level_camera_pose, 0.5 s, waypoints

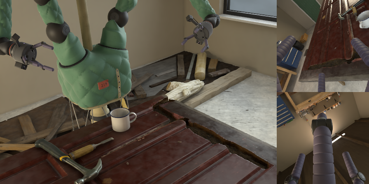R -378 392 1118, 88 16 -45, 45 7 89, 92. L 223 439 1372, -53 19 -83, -79 25 56, 102. Camera 1575, -3 44 90, 100 7 0
R406598530588516455545507589092 L556610593447519417421525556102

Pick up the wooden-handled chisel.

R411616522598515485506549587055 L550619596450529418416507554102
